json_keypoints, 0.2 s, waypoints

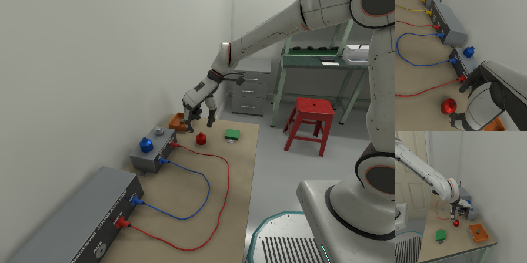R 529 -306 84, -1 -1 -100, 91 42 -1, 37, tips 21 26 176, 22 107 178, 9 62 105, -14 57 94, -30 55 85. Base. Camera 473 321 521, 9 -80 -59, -100 -6 -6
{"arm": {"points": [529.8, -305.5, 204.2, 503.1, -318.1, 84.4, 555.1, -294.2, 84.0], "thumb": [21.0, 25.8, 176.4], "index": [21.5, 106.8, 178.4], "middle": [9.1, 61.8, 105.0], "ring": [-13.9, 56.7, 94.2], "little": [-30.0, 55.0, 85.1]}, "base": [0.0, 0.0, 0.000]}

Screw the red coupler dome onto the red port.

{"arm": {"points": [529.9, -305.1, 180.4, 505.7, -316.3, 60.6, 552.6, -295.2, 60.3], "thumb": [21.0, 30.8, 176.4], "index": [21.5, 100.8, 177.4], "middle": [8.8, 61.8, 104.7], "ring": [-13.9, 56.7, 93.1], "little": [-30.0, 56.0, 84.1]}, "base": [0.2, -0.1, 0.000]}
